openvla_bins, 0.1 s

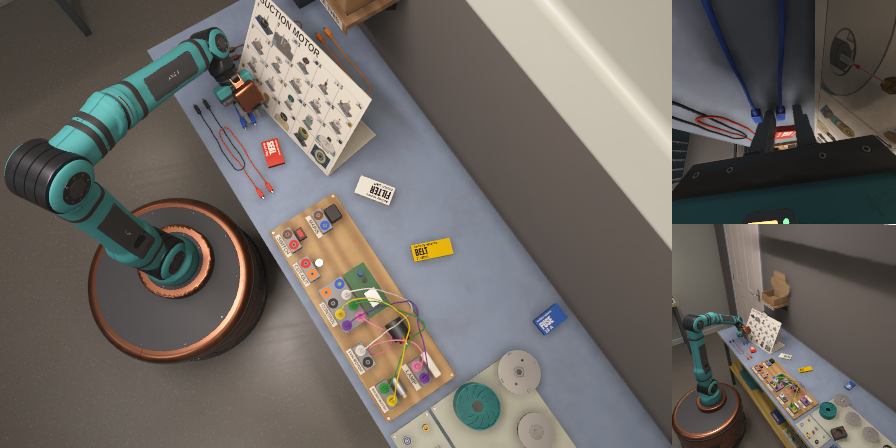R -248 -321 1365, 39 67 63, 79 -60 14, 25. Base. Camera 1268, -1 -23 -97

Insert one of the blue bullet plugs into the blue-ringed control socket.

128 128 128 129 128 128 57 128 128 128
